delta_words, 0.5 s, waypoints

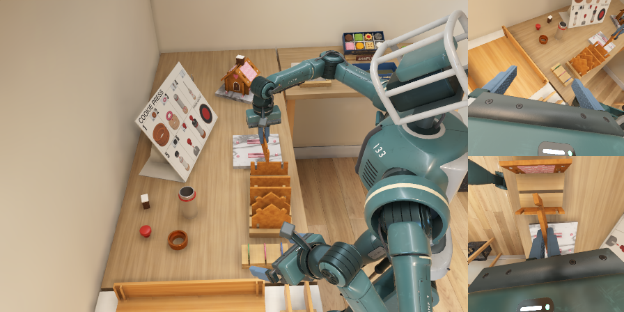R 69 915 1127, 3 100 -1, -99 3 -17, 7. L 60 775 549, -51 65 57, 74 -2 68, 110. Base. Camera 1092, -3 66 75, 100 4 0

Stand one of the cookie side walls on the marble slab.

R left 10 down 2 away 40 tipnear 1 cw 38 tipleft 5 open 1 L up 1 B500500500
